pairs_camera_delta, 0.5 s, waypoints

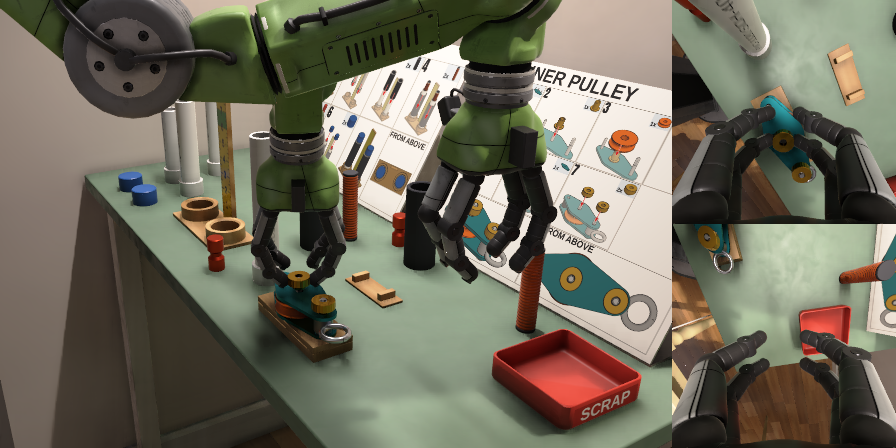R 140 29 690, 0 92 39, 92 -15 35, 36, tips 19 -26 147, 18 26 147, -18 26 146, -18 -26 147. L -44 51 867, -1 86 51, 100 -2 6, 19, tips 18 17 147, 18 -17 146, -18 -19 147, -18 18 146. Base. Camera 455, 0 -92 -39

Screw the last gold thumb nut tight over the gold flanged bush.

R: position x=+0 y=+0 z=+0 rotation rx=+0.5 ry=-0.1 rz=+0.1 thumb thumb_x=+0 thumb_y=+0 thumb_z=+0 index index_x=+0 index_y=+0 index_z=+0 middle middle_x=+0 middle_y=+0 middle_z=+0 ring ring_x=+0 ring_y=+0 ring_z=+0 | L: position x=+16 y=+5 z=-9 rotation rx=-0.2 ry=+62.5 rz=+26.0 grip=+1 thumb thumb_x=+0 thumb_y=+0 thumb_z=-1 index index_x=+0 index_y=+0 index_z=+0 middle middle_x=+0 middle_y=+18 middle_z=-7 ring ring_x=+0 ring_y=-17 ring_z=-7 | base forward=+0 left=+0 turn_left=+0.0
